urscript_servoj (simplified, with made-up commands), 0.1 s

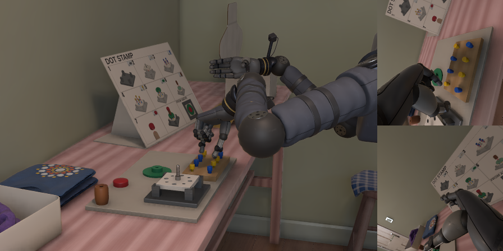R joints 25 25 10 100 -93 60 -132, 597 -227 260, 14 99 6, 99 -14 -3, 96, tips 15 -12 123, 21 106 124, 4 106 125, -13 107 122, -28 104 102. L joints 66 54 -71 129 40 -81 37, 497 190 94, 17 30 -94, -88 48 -1, 25, tips 15 -18 125, 16 -72 126, 6 -44 74, -10 -41 66, -22 -39 60. Torso joints 681. Base. Camera -49 1543 562, 39 -88 -26, -91 -41 0
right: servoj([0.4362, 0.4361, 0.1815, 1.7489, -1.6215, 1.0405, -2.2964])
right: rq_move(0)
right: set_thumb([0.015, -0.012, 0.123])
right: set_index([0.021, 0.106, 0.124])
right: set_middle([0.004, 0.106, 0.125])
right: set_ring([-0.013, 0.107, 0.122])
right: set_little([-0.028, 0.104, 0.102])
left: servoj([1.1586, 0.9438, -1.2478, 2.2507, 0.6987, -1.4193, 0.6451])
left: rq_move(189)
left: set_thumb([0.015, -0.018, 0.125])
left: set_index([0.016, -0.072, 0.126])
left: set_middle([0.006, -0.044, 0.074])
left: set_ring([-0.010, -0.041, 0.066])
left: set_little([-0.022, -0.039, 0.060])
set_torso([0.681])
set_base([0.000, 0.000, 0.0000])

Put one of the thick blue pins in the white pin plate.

right: servoj([0.4372, 0.4366, 0.1812, 1.7499, -1.6220, 1.0407, -2.2944])
left: servoj([1.1304, 0.9237, -1.2915, 2.2466, 0.6341, -1.3852, 0.6268])
left: rq_move(218)
left: set_thumb([0.015, -0.027, 0.125])
left: set_index([0.016, -0.067, 0.126])
left: set_little([-0.021, -0.039, 0.060])
